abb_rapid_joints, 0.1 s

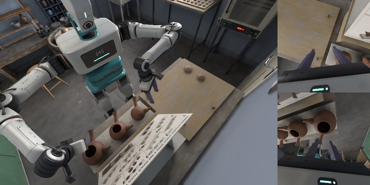R joints 115 44 -124 70 -52 102 37, 451 -327 197, -41 13 -90, -30 -96 -1, 45. L joints 98 33 -91 111 -97 95 109, 459 139 167, 22 13 -97, 53 -85 0, 79. Torso joints 369. Base. Camera 758 -133 836, -48 27 -84, 60 80 -9
T_ROB_R: MoveAbsJ [115.3,43.7,-123.7,70.1,-52.2,102.3,37.3], vmax, fine, tool0;
T_ROB_R: g_MoveTo 45.0;
T_ROB_L: MoveAbsJ [98.3,33.0,-91.4,110.8,-96.6,95.2,109.2], vmax, fine, tool0;
T_ROB_L: g_MoveTo 78.7;
Set_torso [368.8];
Set_base [0.0,0.0,0.0];

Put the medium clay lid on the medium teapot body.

T_ROB_L: MoveAbsJ [97.9,41.2,-91.9,112.6,-97.9,95.5,107.1], vmax, fine, tool0;
Set_base [0.1,-0.1,0.0];
